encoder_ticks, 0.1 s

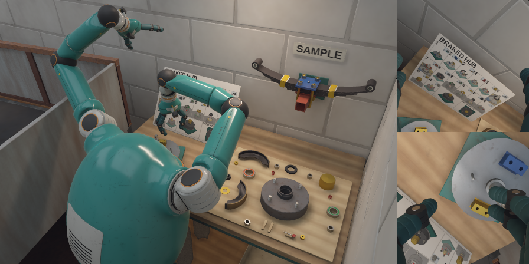R joints 119 13 -66 87 -81 97 126, 336 159 183, 1 0 -100, -90 44 -1, 57, tips 0 -38 146, 12 36 147, -12 37 147. L joints 143 99 -64 116 -90 106 2, 410 351 508, 76 21 -61, 54 -72 43, 126, tips 0 75 145, 12 -74 147, -12 -74 147. Torso joints 450. Base. Camera -410 -679 1010, 58 54 -61, 66 -75 -4
3404,2195,1294,3037,1131,3147,3487,57,0,-38,146,12,36,147,-12,37,147,3673,3172,1315,3369,1022,3250,2068,126,0,75,145,12,-74,147,-12,-74,147,450,0,0,2048

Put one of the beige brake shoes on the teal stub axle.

3350,2280,1299,3164,1124,3155,3300,58,0,-39,146,12,37,147,-12,37,147,3673,3171,1315,3368,1022,3251,2068,126,0,75,145,12,-74,147,-12,-74,147,450,0,0,2048
